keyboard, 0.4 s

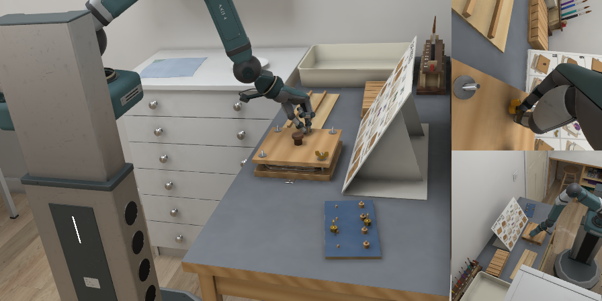R 146 641 1392, 28 87 -40, 82 -1 57, 0, tips 16 40 124, 17 53 125, 6 45 63. Base. Camera 711, -5 44 90, 99 12 0

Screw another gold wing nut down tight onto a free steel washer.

> f1 thumb 0 -3 2 index -1 4 2
